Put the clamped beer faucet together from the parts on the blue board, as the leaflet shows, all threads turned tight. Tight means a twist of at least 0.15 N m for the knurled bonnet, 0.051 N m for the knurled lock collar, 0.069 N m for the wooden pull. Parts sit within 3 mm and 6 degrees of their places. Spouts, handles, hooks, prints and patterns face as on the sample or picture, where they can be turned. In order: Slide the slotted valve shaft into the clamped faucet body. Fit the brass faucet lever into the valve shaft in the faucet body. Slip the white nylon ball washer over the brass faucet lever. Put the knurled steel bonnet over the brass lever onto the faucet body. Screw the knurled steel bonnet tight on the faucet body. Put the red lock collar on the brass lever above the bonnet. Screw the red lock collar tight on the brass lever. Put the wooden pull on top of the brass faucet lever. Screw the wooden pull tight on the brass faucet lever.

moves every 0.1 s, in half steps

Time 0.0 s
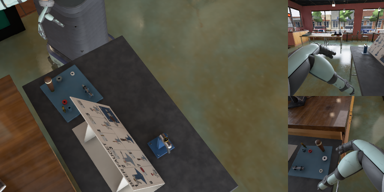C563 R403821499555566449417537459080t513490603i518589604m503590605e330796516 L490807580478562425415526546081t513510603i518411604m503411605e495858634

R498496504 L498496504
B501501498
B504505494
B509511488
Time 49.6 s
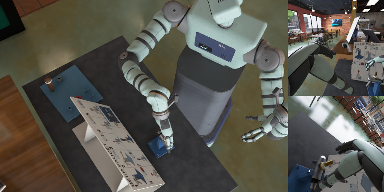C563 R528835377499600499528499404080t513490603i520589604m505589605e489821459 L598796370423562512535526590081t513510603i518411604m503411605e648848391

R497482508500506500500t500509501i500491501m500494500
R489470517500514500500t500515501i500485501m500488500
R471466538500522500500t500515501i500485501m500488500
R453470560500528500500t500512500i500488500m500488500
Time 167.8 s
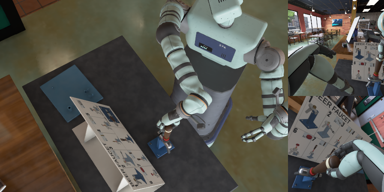C563 R529813377500600500401500486024t511520604i520558605m506557605e528764453 L598796370423562512535526590081t513510603i518411604m503411605e647848391

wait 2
R498496502t504509499i500496499m499496499
Rt501503500i500499500m500498500
Rt500499500i500501500m500501500
R500496502500498500500t500499500i500502500
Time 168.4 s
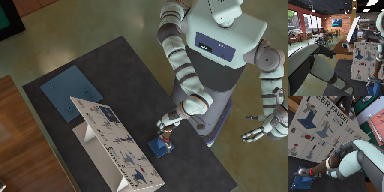C563 R529813377500600500401500487026t510519605i520558606m505558606e529765453 L598796371423562512535526590081t513510603i518411604m503411605e647848391

R500498502500484500500t501498500i500502500m500502500
R498498504500464500500t501498500i500503500m500503500
R496498504500432498500t501495500i500505500m500506500
R498498504500406498500t501496500
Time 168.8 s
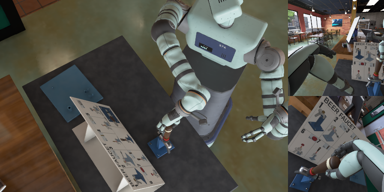C563 R529814377500600500409500459032t511517605i520562606m505561606e520762456 L599796370423562512535526590081t513510603i518411604m503411605e647848391

R498496504500394500500t501498500
R498496504500392500500t501499500
R498498504500392498500t501500500e406552528
R500498504500392498500
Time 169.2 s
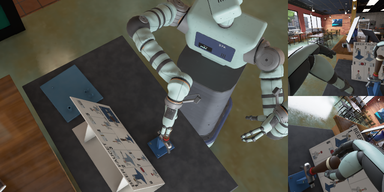C563 R529813378500600500466500406037t512514605i520564606m505565606e498769464 L598796371423562512535526590081t513510603i518411604m503411605e647848391

R500498502498390498500
R496498502498396498500t501503500i500497500m500497500
R496498502500420498500t500509500i500491500m500491500
R498498502500450498500t501503500i500498500m500498500
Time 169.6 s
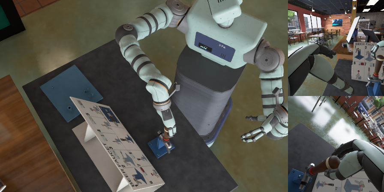C563 R528813377500600500538500407032t513517605i520562606m505562606e488783464 L598796370423562512535526590081t513510603i518411604m503411605e648848391

R502498504500488500500t501507499i500496499m500496499
R502498504500524500500t500499500m500496500
R500498504500560500500t500503499i500497499m500497499
R500496504500586500500t501507499i499495500m500496499
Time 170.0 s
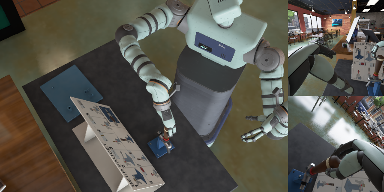C563 R528813377500600500524500403027t512519604i520558605m506558606e489781465 L598796371423562512535526590081t513510603i518411604m503411605e648848391

R500496504500596500500t502513497i499494499m500495498
R500496502500594500500
R498496502498572500500t506513498i499494499m499493498
R496496502498548500500t510512498m499492498e539470491
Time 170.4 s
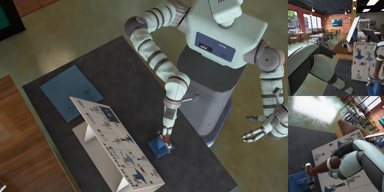C563 R529814377500600500462500408023t505521603i521556605m506559605e498768464 L599796370423562512535526590081t513510603i518411604m503411605e647848391

R496496504500524500500t513512498m499492497
R498496504500508500500t514512498
R498496504
hold
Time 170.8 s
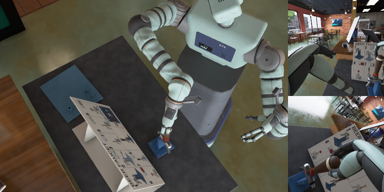C563 R528813377500600500452500412022t506521604i521556605m506557605e501766463 L598796370423562512535526590081t513510603i518411604m503411605e647848391

Rt510509499i498496499m499495499
Rt503503500i499499500m500498500
Rt500499500i500501500m500501500
Rt500499500i500501500m500501500
R498494504t501498500i500502500m500502500
R500480504t501497500i500503500m500503500
R500464504t502494500i500507500m500506500
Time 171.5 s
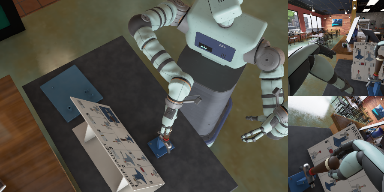C563 R528812377500600500452500412028t505519604i521559606m506560605e501765464 L598796370423562512535526590081t513510603i518411604m503411605e647848391

R500448504t504493501i499508500m500506500
R498438504t505495501i499506500
R498430504t505497501
R500430504t504499500m500501500
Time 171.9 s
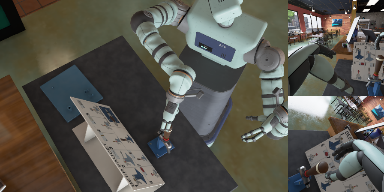C563 R528799378500600500452500412041t510512605i520566606m506565605e504761465 L598796370423562512535526590081t513510603i518411604m503411605e647848391

R500442504
R500456504
R498474502
R498488502
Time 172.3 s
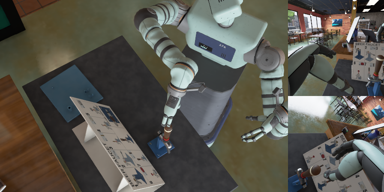C563 R529790377500600500452500412041t512512605i520566606m506566606e507759465 L598796370423562512535526590081t513510603i518411604m503411605e647848391

hold
hold
hold
hold
